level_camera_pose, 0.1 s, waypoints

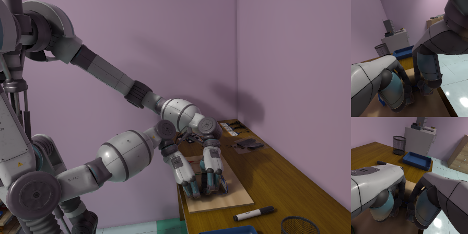R 30 524 773, 30 94 14, 16 10 -98, 0, tips 24 48 133, 27 68 135, 9 55 81. L 67 527 775, -25 94 -22, -25 16 95, 0, tips 24 -48 133, 28 -65 136, 9 -55 79. Base. Camera 535, -2 28 96, 100 8 0
R507631443530594514516510402000t500500500i500500500m500500500 L517632444475594478475516595000t500500500i500500500m500500500 B500500500

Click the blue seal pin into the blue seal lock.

R507631443529595515516510402000t502506497i501495498m500500498 L517632444474594477475516596000t500495498i501508495
